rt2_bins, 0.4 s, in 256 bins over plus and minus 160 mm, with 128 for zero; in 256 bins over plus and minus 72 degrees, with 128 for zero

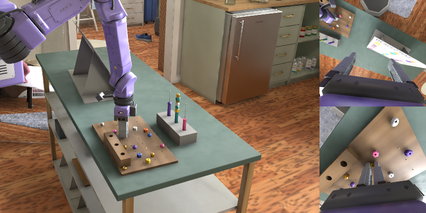R 447 -275 24, 0 0 -100, 71 71 0, 12. L 562 43 402, 0 0 -100, 0 100 0, 94. Base. Camera -214 -1242 721, 58 68 -45, 77 -64 4

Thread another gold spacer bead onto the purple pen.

0 143 126 160 128 128 135 233 128 128 128 128 128 128 0 128 128 128
